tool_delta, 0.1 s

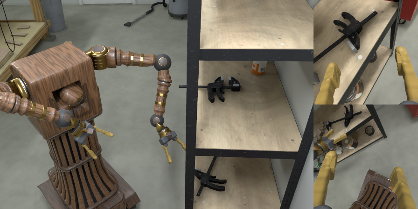R -276 973 982, 61 79 5, -60 51 -62, 98. L 57 1227 1150, 50 64 -59, -79 6 -61, 100. Camera 1842, -3 61 79, 100 4 0

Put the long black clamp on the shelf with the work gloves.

R500500500 L493512487500500500500
